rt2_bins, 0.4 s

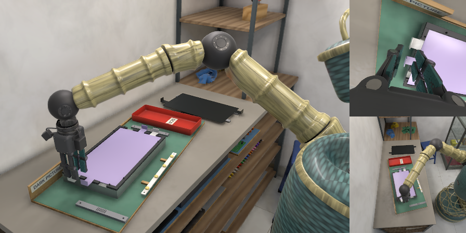R 791 198 102, 1 -3 -100, 22 -98 4, 30. Camera 29 712 741, 52 -72 -46, -80 -59 1

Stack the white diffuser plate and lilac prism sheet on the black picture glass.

0 129 127 109 128 128 128 233
